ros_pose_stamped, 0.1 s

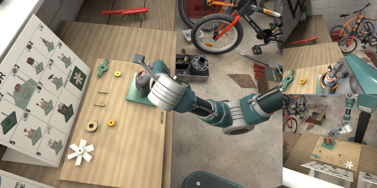R 517 -155 155, 62 -15 -77, -21 -98 2, 9, tips 18 30 106, 18 64 108, 7 43 73, -10 40 66, -22 40 58. Camera 365 280 721, 19 -53 -83, -93 -37 3
pose: {position: {x: 0.5173, y: -0.1551, z: 0.1547}, orientation: {x: 0.937, y: -0.094, z: 0.333, w: 0.046}}
gripper: {position: 0.0091}
thumb: {thumb_x: 0.0176, thumb_y: 0.0297, thumb_z: 0.1061}
index: {index_x: 0.0176, index_y: 0.0641, index_z: 0.1077}
middle: {middle_x: 0.0066, middle_y: 0.0434, middle_z: 0.0734}
ring: {ring_x: -0.0099, ring_y: 0.0403, ring_z: 0.0658}
little: {little_x: -0.0219, little_y: 0.0402, little_z: 0.0576}

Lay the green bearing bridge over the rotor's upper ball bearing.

pose: {position: {x: 0.5179, y: -0.1550, z: 0.1767}, orientation: {x: 0.937, y: -0.094, z: 0.333, w: 0.047}}
thumb: {thumb_x: 0.0175, thumb_y: 0.0298, thumb_z: 0.1061}
index: {index_x: 0.0176, index_y: 0.0639, index_z: 0.1077}
middle: {middle_x: 0.0066, middle_y: 0.0435, middle_z: 0.0737}
ring: {ring_x: -0.0100, ring_y: 0.0404, ring_z: 0.0661}
little: {little_x: -0.0218, little_y: 0.0400, little_z: 0.0588}
